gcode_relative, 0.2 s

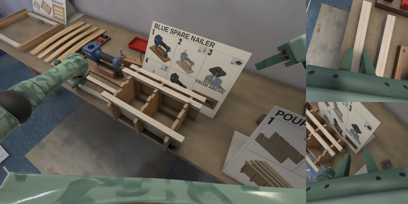R 422 -309 330, 42 23 -88, 48 -88 0, 33. L 584 412 19, 23 43 -87, 89 -46 0, 21. Base. Head 3 57. Camera 102 -20 604, 55 4 -84, 5 -100 -2

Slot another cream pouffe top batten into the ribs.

T2 G91 G1 X2.0 Y-0.8 Z0.1 A0.0 B0.0 C0.0 S0.3
